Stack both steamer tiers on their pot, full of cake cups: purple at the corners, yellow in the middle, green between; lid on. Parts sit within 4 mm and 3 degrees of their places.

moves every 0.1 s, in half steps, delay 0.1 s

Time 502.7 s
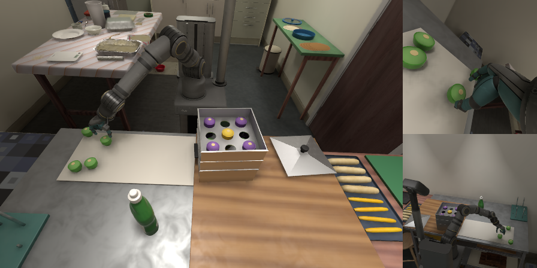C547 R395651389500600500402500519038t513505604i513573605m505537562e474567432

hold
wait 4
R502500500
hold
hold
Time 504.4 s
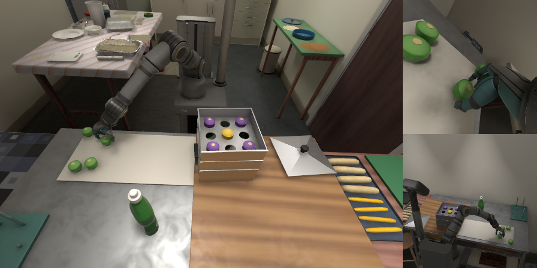C547 R396658389500600500402500519038t513505604i513573605m505537562e473570429

hold
Rt500503500i500497500
Rt500505500i500495500
Ri500495500
Rt500504500i500495500
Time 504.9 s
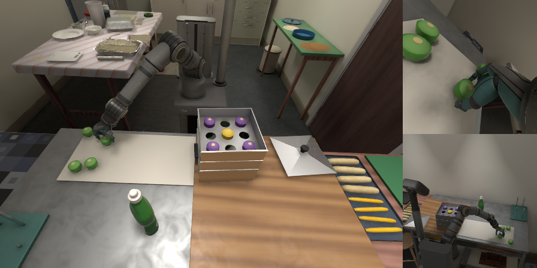C547 R396658389500600500402500519033t513508604i513570605m505537562e473570429

Rt500504500i500495500
R500500500t500504500i500495500
Rt499500500i500499500
Rt500504500i501495500m500500499
R500498500t500507499i501494499m500500497
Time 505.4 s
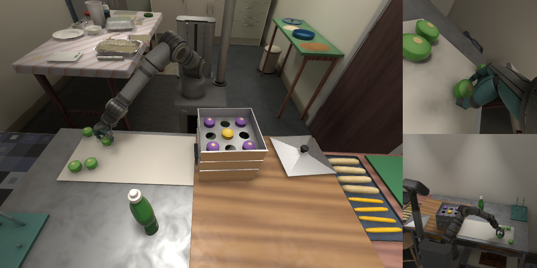C547 R396658389500600500402500519029t513510604i512566605m505537562e473570429

R500486500t501508499i501493499
R500470500t500508499i500493499m500500497
R507446497500498500500m500500497
R519424495500494500500
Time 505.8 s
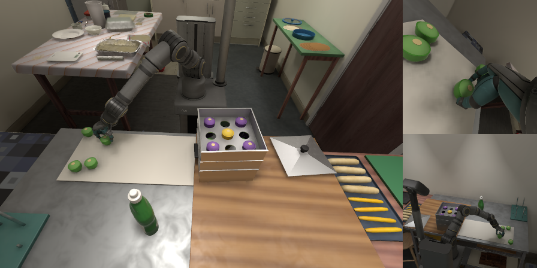C547 R396656389500600500402500519027t513511604i513565605m505537559e474568430

R542408489500492500500m500500497
R566400483500488500500
R587402476500486500500
R602410473500484498500
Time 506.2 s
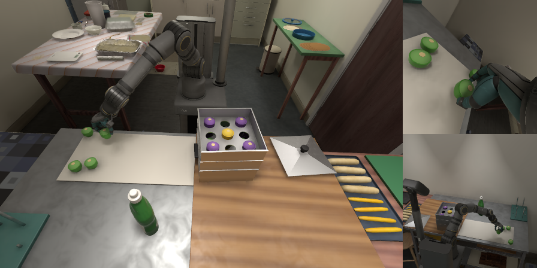C547 R403641387500600500401500514027t513511604i512565605m505537555e480559438

R613420470500484498500
R619430469500482498500
R621436468500482500500
R623440466500482500500m500501499
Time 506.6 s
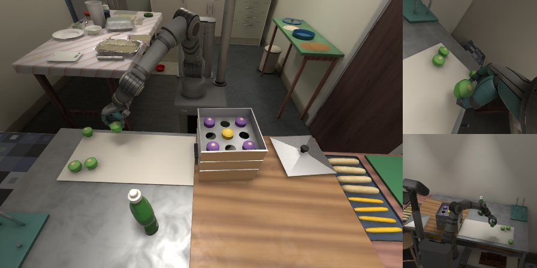C547 R422628382500600500400500504027t513511604i512565605m505537555e488553447

R626444465500480500500
R628448465502480498500
R630452465502480498500
R630454465500480498500
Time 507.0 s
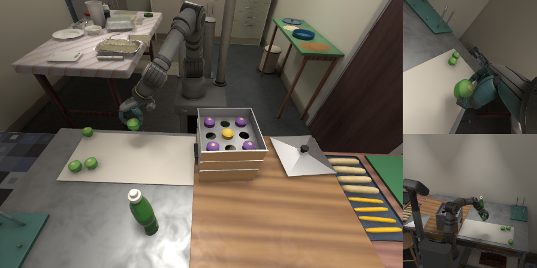C547 R443619376500600500400500493027t513512604i512565605m505538554e492550453

R630454463500478500500
R630458465500478500500
R632460464500478500500
R632462464500478498500
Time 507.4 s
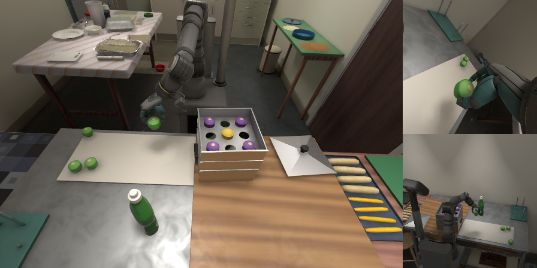C547 R465611371500600500402500481027t513512604i512565605m505538554e495549455

R632464464500480498500
R632468464500480498500
R634472464500480500500
R636476464500480500500
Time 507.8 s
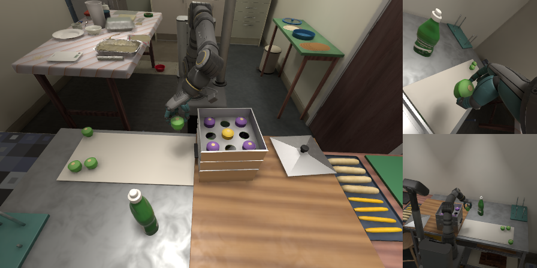C547 R487605365500600500405500470027t513512604i512565605m505538554e500551452

R636482464500482500500
R634490464500482500500
R634504464500484498500
R628520465500484498500
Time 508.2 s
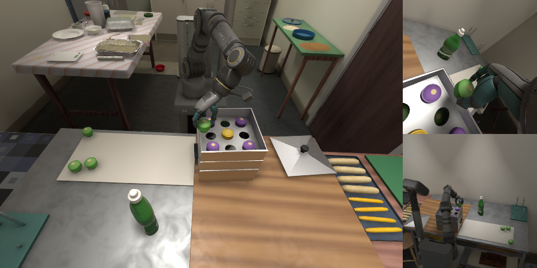C547 R509603359499600500409500460027t513512604i512565605m505538554e507555445

R608544472500486498500
R581560479500490500500
R547562488500494500500
R521552493498496500500
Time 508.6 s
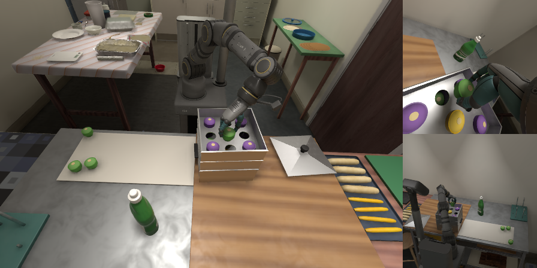C547 R527610355500600501412500453027t513512604i512565605m505538554e514562439

R505534497
hold
hold
hold
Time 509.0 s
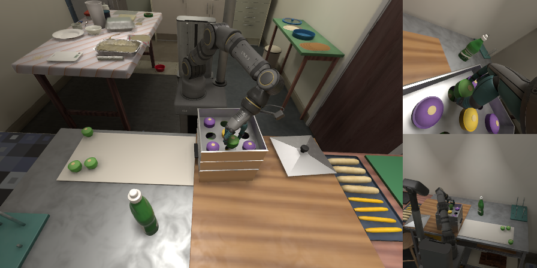C547 R529615354500600500412500452027t513512604i512565605m505538554e515562439

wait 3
R496500501
hold
hold
R496498499
hold
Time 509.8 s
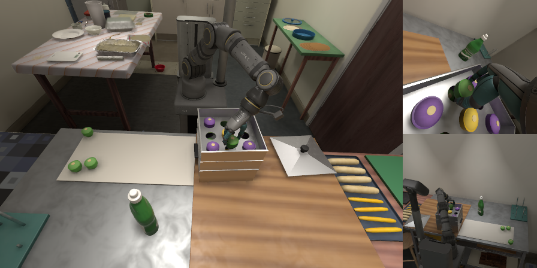C547 R528615354500600500412500452027t513512604i512565605m505538554e514562439

hold
R498512498e495502493
R501524496
R501532496
R500532498
